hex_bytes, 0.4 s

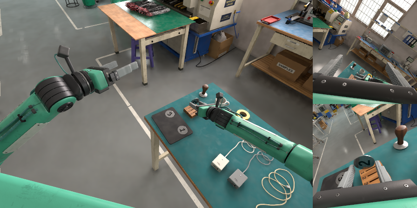R 217 665 591, -39 43 81, 92 22 32, 52. L -108 306 438, 70 7 71, 68 -39 -62, 110. Camera 752, 0 75 66, 100 0 0

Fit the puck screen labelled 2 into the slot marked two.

79A8DA85F93B8284D894E800800800800800800000
